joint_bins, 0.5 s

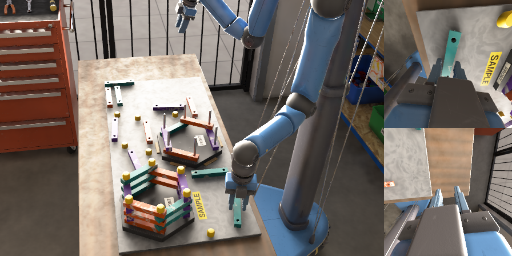R joints 35 4 127 0 -114 -45, 397 -439 1115, 24 -16 -96, 15 -97 20, 32. L joints 38 0 96 0 -95 38, 359 435 915, 0 0 -100, 97 -24 0, 32. Torso joints 845. Base. Camera 743 1385 2020, -18 -76 -62, -98 19 4

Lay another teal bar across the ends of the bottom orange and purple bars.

127 128 128 128 128 128 87 128 129 122 128 133 128 0 128 128 128 128
